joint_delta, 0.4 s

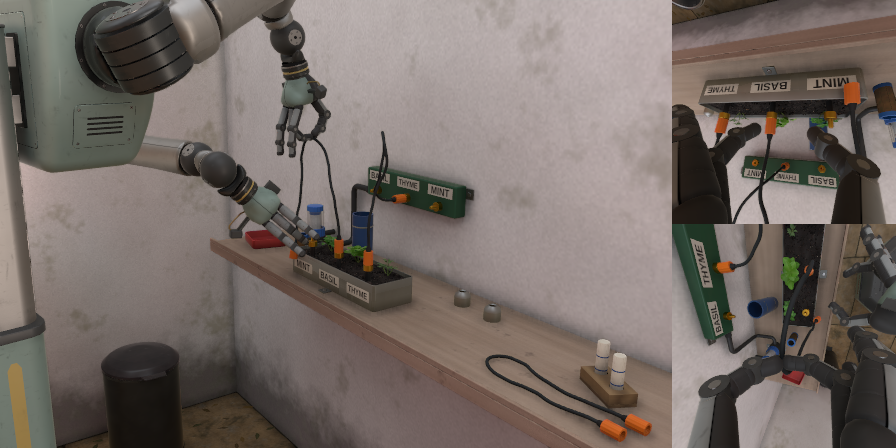R joints 117 -2 -113 77 -71 16 -8, 616 40 1154, 27 -3 -96, -96 5 -27, 0, tips 0 -10 130, 23 78 145, 0 6 132, -23 78 145. L joints 43 33 -79 116 -16 -66 -9, 527 -13 950, 68 -29 -68, 39 92 0, 53, tips 0 36 145, 23 -100 132, 0 -34 147, -23 -98 133. Torso joints 837. Base. Camera -379 -1124 1349, 66 71 -25, 74 -68 1

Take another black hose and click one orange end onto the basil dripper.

R499501500500501499500500t500518486i500501500m500472476r500500500 L527593416524622531477501t500500500i500497497m500499500r500496496 B500500500
